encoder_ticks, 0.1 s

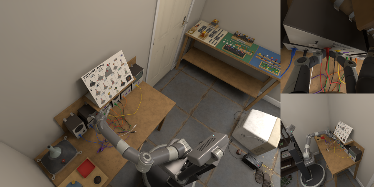R joints -71 63 -78 80 19 49 76, 783 225 136, 66 -37 -65, 1 -87 50, 4, tips 0 -14 174, 30 126 156, 0 13 177, -30 126 155. Torso joints 533. Camera 117 593 1460, 33 -49 -81, -77 -63 7
1235,2765,1161,2954,2264,2603,2915,4,0,-14,174,30,126,156,0,13,177,-30,126,155,533

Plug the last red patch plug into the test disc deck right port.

1250,2769,1165,2939,2267,2598,2914,0,0,20,155,30,127,155,0,-37,141,-30,126,155,533
